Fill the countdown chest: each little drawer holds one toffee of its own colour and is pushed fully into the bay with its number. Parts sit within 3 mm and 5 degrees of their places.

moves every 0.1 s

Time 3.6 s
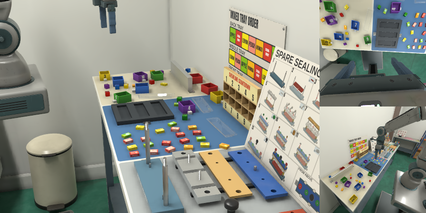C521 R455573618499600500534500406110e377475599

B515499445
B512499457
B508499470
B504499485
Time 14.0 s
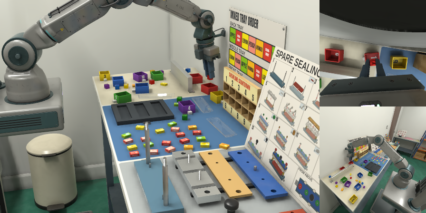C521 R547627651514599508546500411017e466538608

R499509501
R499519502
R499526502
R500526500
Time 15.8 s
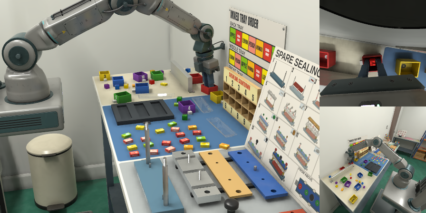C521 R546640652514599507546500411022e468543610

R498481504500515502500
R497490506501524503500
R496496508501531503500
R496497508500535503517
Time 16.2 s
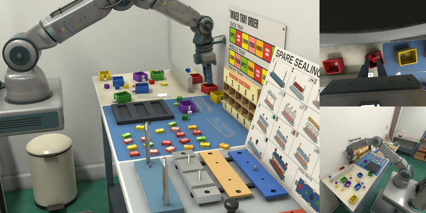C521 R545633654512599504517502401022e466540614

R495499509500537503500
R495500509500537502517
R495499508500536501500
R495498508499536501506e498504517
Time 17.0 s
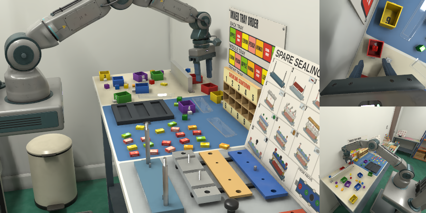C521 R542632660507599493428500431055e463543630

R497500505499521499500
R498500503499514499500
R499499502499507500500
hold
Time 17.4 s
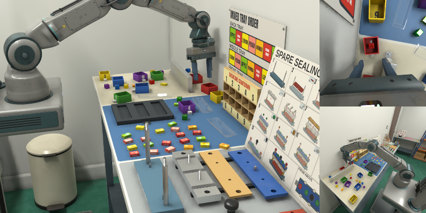C521 R540632662506599489412500453055e462544633

R500500500500500500500
hold
hold
hold
hold
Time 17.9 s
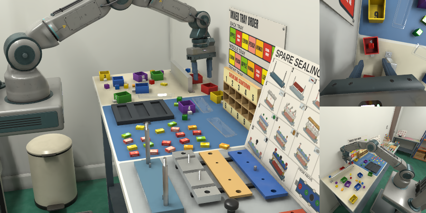C521 R540632662506599489412500453055e462544633

hold
hold
R502513498500500500470
R503525496
R503528495
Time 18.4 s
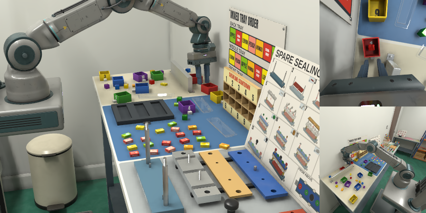C521 R541639661505599489412500453025e464547634

R502520496
R501510497
R500504499
R500500500
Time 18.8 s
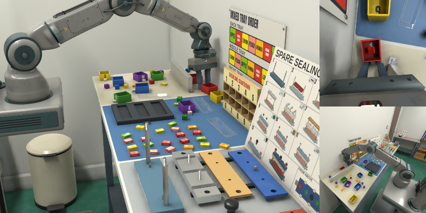C521 R542643660505599489412500453025e465550633

R500500500500500500495
hold
R500500500
hold
R500499500500500500497
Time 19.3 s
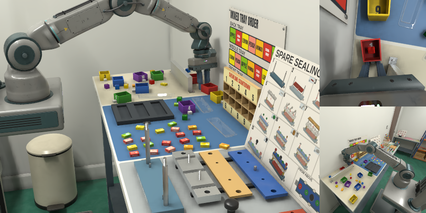C521 R542643661505599489412500453020e465550634

R500500500
R500500500500500500496
hold
R500500500500500500493
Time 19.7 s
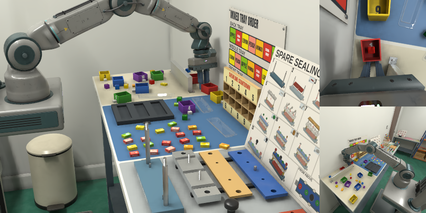C521 R542643661505599489412500453014e465550634

hold
hold
hold
R500488500
R499476498500499500500
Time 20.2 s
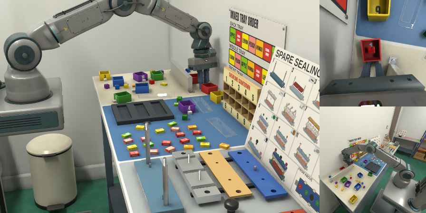C521 R542641661505599489412500453013e465549633

R498470492500496500500
R497474485500492500500
R495478478500489500500
R491481474500488500500
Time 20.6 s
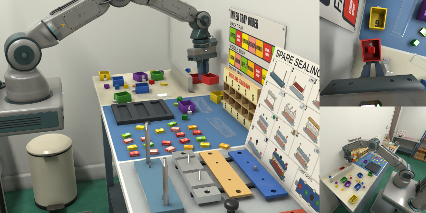C521 R541630655507599490417500445013e462540629

R484485472500490500500
R479490473500493500500
R476494475500495501500e486473481
R478498478500495501500e488478482
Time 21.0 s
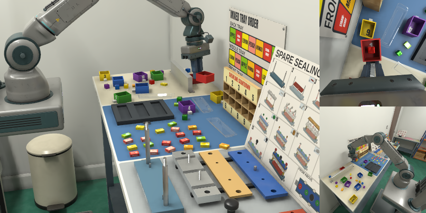C521 R533626644508599491424500435013e456527621

R484500480500493500500
R488500482500491500500
R491499483500490500500
R493500482500490500500
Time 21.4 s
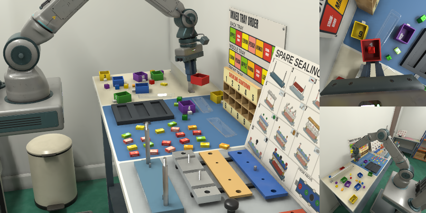C521 R528626636509599492432500427013e452521615

R494500483500490500500
R495500483499489501500
R496499484499489501500
R496500484500489500500
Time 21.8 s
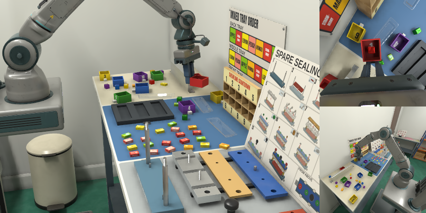C521 R526626629510599493444499417013e451518610

R496500484500489500500
R497500484500488500500
R497500484500488500500
R497500484500488500500
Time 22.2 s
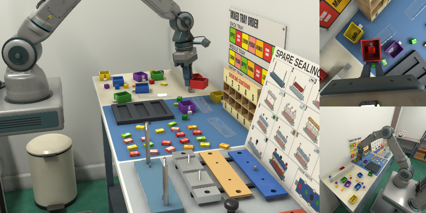C521 R524626623511599495459500409013e450516604

R497499484500488500500
R498499484500488500500
R499500483500488500500
R499500483500488500500
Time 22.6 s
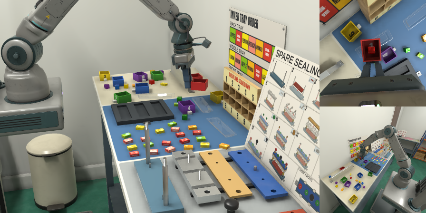C521 R524626616512599497475500403013e449515598

R499499482500488500500
R499498482500487500500
R500498481500487500500
R501499481500488500500
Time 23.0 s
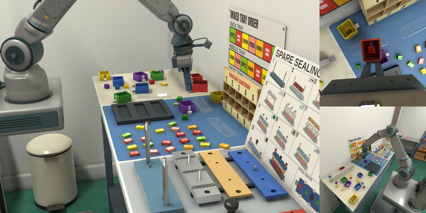C521 R524625609512599499494500400013e448515592

R502498480500488500500
R504497479500488500500
R506496478500489500500
R509495477500489500500
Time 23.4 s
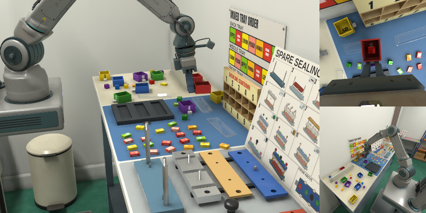C521 R525624601512599501509500400013e448515585

R513495477500490500500
R516495479500491500500
R518498485500494499500
R519501491499496499500
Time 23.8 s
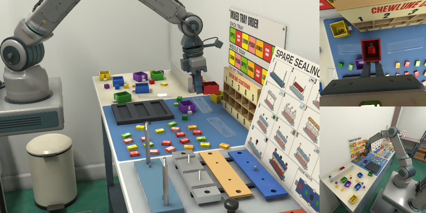C521 R532622592512599503523500403013e450519579

R516502497
R511503500500499500500
hold
R502501500
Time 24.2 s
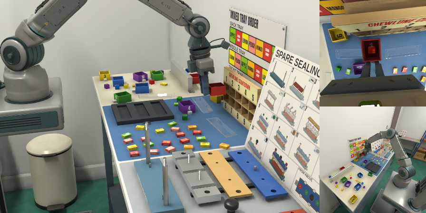C521 R537623591512599503525500403013e453523578

hold
hold
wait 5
R500502509500499500500
R501504516
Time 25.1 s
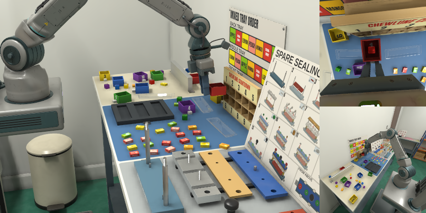C521 R537624592512599503525500403013e453523579

R504505516e506506504
R508503510
R507501505
R505500503
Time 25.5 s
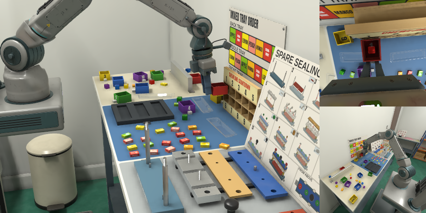C521 R539625597512599503526500403013e456525580

R504500501
R504500500
R505500501
R505499501
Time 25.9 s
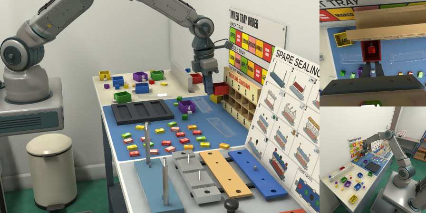C521 R541625598512599503526500403013e457526581

hold
R501500500
hold
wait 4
R505500501
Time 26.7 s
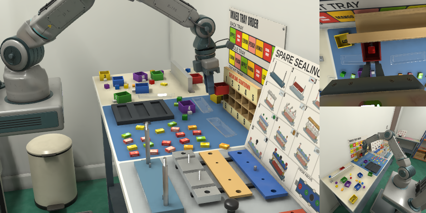C521 R542625598512599503526500403013e457527581

R510500503
R512501503
R511500503
R509500502
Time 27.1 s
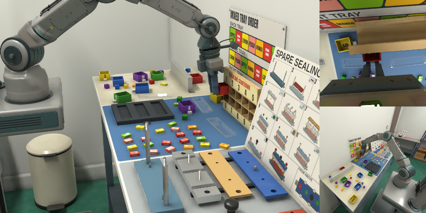C521 R546625599512599503526500403013e460530582

R507500502
R505500501
R504500501500499500510
R502500501500499500509
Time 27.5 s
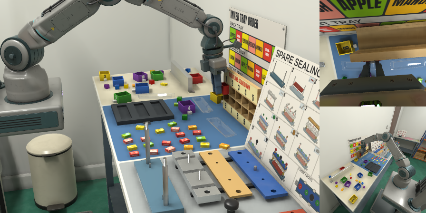C521 R548625599512599503526500403023e461532583

R500500501500500500500
hold
R500500500500500499500
R499500499501500496500
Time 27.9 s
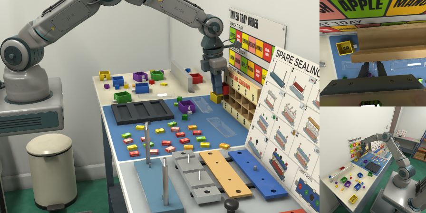C521 R548625600512599503526500403022e461532583

R498499499502501492500
R500499500502501493500
R503499501
R505501501
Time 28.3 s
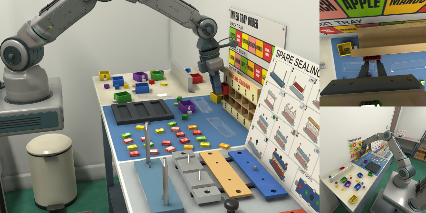C521 R548625600520598505525500403022e459529582

R504500501
R504500501
R504500501
R504500501
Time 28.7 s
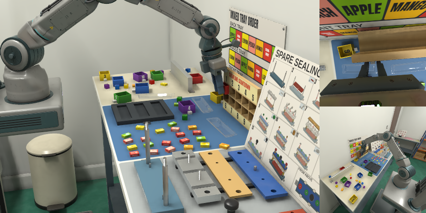C521 R550625600520598505525500403022e460530582

R504499501
R504500501
R504500501
R504500501
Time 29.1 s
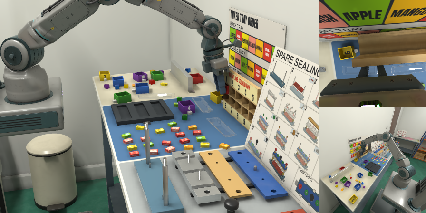C521 R552625601520598505525500403022e461532582

R504500501
R504500501
R504500501
hold
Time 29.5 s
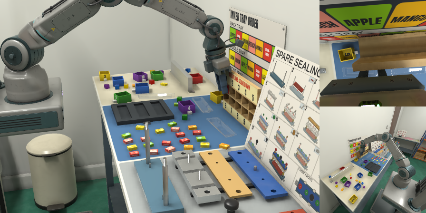C521 R553625601520598505525500403022e462533583

hold
hold
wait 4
R488500499
R475500501500502501500
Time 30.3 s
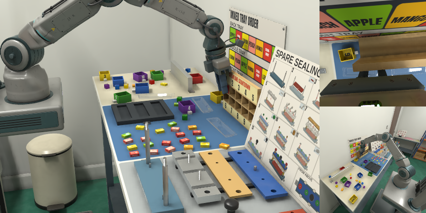C521 R552625601520598505525500403022e461532583

R462500513501509504500
R458501529501516508505
R453502541501520510500
R451503545501522510500
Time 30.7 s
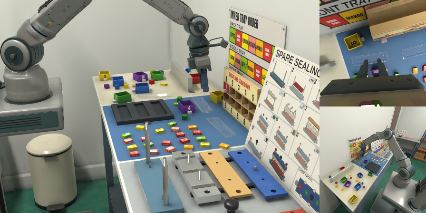C521 R535626611512599503506502400027e455522590

R454506541500521509500
R461508535499518508500e493492522
R471509526499513506500e497496515
R480507517500509504500e499499511
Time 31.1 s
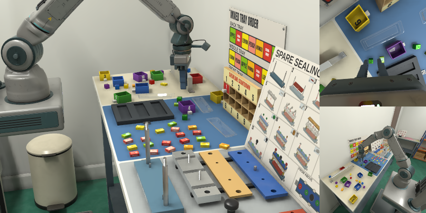C521 R518629625502600500480500402027e451518599

R490504509
R497502504500501501500
R500500500
hold
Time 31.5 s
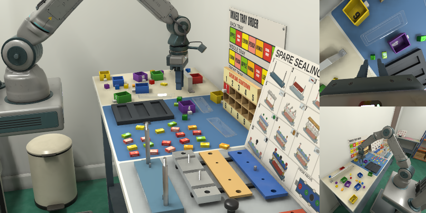C521 R516630627500600500476500403027e451518601

hold
hold
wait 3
R499513500500502500500
R498525501500503500500
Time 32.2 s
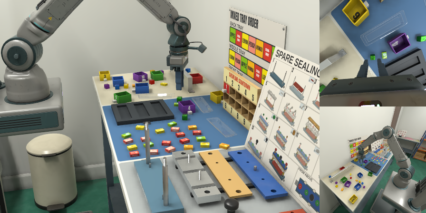C521 R516631627500600500476500403027e451518601

R498528501
R500520500500501500500
R500511499
hold
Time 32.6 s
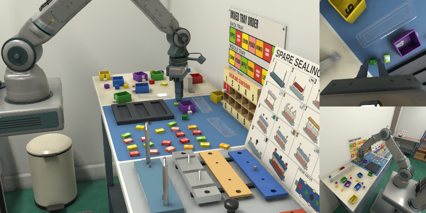C521 R515640627500600500474500404027e455522603

hold
R499499500500500500486
hold
R500500500
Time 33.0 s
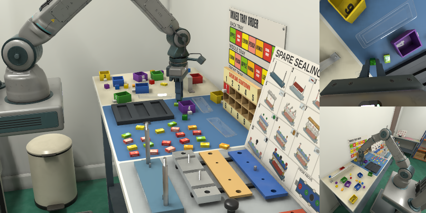C521 R515640627500600500474500404017e455522603

hold
R500500500500500500495
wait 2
R500487500
R499474503500499500500
R496466515500497500500
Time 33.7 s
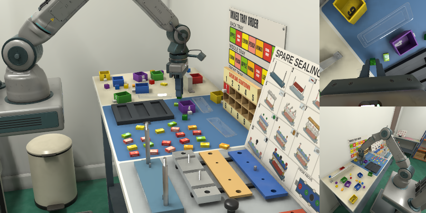C521 R515635628500600500474500403017e453520602

R492468529500494500500
R488474546500491500500
R485482557500489500500
R483491564500487501500
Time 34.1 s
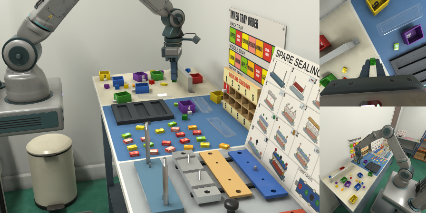C521 R510624644500600500485500401017e447515609

R483497565500487501500e501505526
R483499565500487500500e502508526
R482500565500487500500
R482501565501487500500
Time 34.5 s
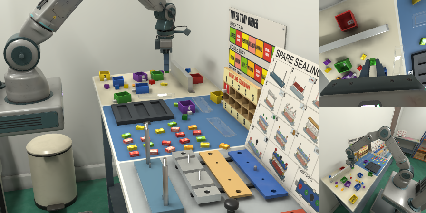C521 R503623671500600500504500400017e448518621

R482503563501487500500
R485505557501488500500
R487507549500490500500
R491506536500493499500
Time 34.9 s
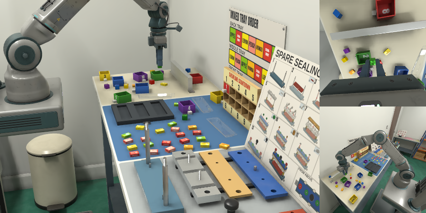C521 R496625695499600500521500402017e448525633

R493505524500495499500
R496502512
R499501504
hold
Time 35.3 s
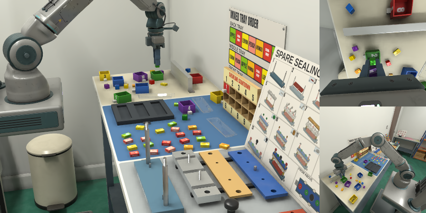C521 R494627701500600500525500403017e448527638

hold
hold
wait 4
R498509499500499500500
R497518498
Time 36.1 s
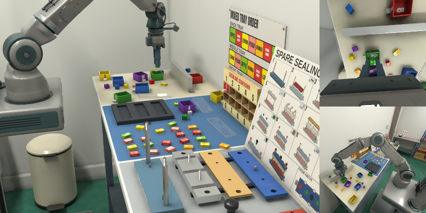C521 R494628701500600500525500403017e448527638

R497526499
R499526500
R499520500
R499513500
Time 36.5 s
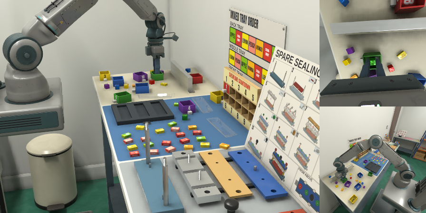C521 R493638701500600500526500403017e450531640

R500506500
R500502500500500500510
R500500499500500500505
hold
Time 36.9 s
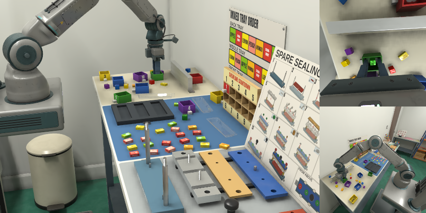C521 R493639701500600500526500403022e451532640

hold
R500500500
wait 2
R500490501500502500500
R500481502500507500500
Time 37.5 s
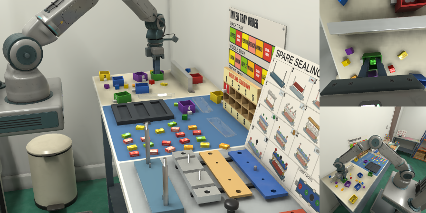C521 R493637701500600500524500403022e450531640

R499481504499516500500e494493502
R498490506498525500500
R498497508498532499500
R498499510498535498517
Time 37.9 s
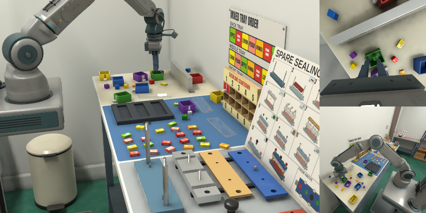C521 R492633703500600498493498400022e447530643

R498498510498536498500
R498499509497536498514
R498499509498536497500
R497499509498536497505
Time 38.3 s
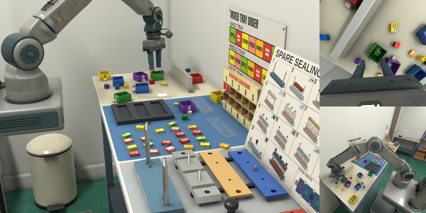C521 R491633707502600494444496417045e442531651

R498499509498536497500
R498499509498535496504
R498499509498532496500
R498499507499527497500e495505509
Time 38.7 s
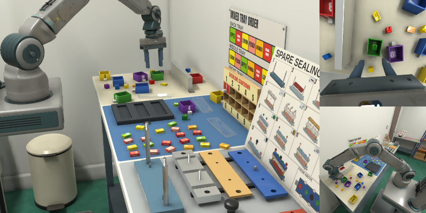C521 R490632711503599490411498454054e438533658

R499500504499520498500
R500499503500514498500
hold
R500499501500502499503
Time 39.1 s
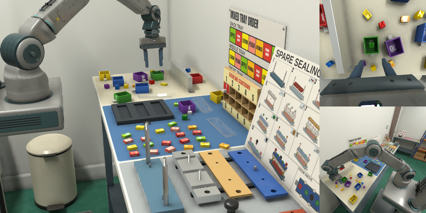C521 R490632712503599489403500474054e437534659

R500500499
hold
hold
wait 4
R501513498500500500468
